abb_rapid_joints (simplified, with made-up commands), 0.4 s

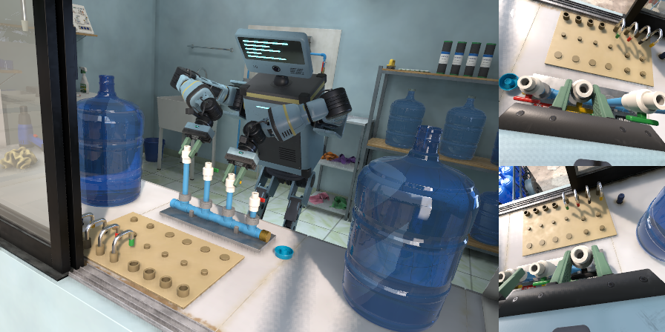R joints 133 25 -113 98 60 -63 86, 637 -102 251, 67 0 -74, -1 -100 0, 37. L joints 133 20 -123 97 57 -55 94, 637 98 193, 67 0 -75, -1 -100 0, 37. Torso joints 426. Base. Camera 1628 700 608, -84 -45 -29, -50 86 10
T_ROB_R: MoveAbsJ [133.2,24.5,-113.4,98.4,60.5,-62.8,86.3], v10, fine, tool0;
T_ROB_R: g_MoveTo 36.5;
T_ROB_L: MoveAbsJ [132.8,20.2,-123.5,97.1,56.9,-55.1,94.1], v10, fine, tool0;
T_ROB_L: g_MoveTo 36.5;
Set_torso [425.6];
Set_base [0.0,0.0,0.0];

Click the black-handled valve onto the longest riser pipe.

T_ROB_R: MoveAbsJ [132.5,24.3,-113.6,98.0,59.9,-62.5,86.5], v20, fine, tool0;
T_ROB_R: g_MoveTo 26.5;
T_ROB_L: MoveAbsJ [132.0,20.0,-123.7,96.6,55.9,-54.9,94.5], v20, fine, tool0;
T_ROB_L: g_MoveTo 0.5;
Set_base [-0.1,0.0,0.0];
